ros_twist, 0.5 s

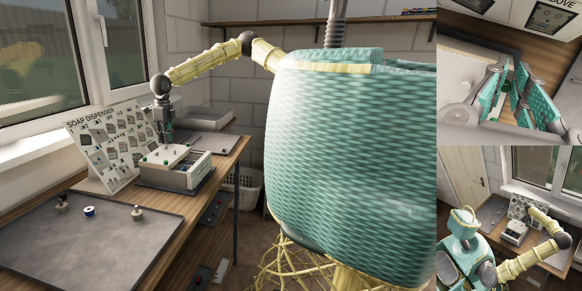R 679 24 1020, 0 1 -100, 27 -96 -1, 15. Base. Camera -110 729 1397, 54 -76 -37, -81 -58 -1

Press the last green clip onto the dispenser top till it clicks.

twist: {linear: {x: 0.000, y: 0.000, z: -0.026}, angular: {x: 0.00, y: 0.00, z: 0.00}}
gripper: {position: 0.000}
cmd_vel: {linear: {x: 0.000, y: 0.000}, angular: {z: 0.000}}
